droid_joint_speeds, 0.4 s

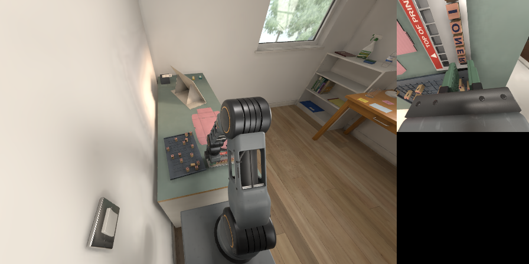R joints 2 29 125 0 25 85, 422 -16 59, 1 0 -100, -100 -5 -1, 21. Torso joints 517. Base. Head -11 46. Camera 18 150 746, 68 -14 -72, -20 -98 0

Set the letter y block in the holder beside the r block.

[-0.42, 0.03, -0.18, 0.02, 0.16, -1.00, 0.78, 0.000, 0.000, 0.000, 0.000, 0.00, 0.00]
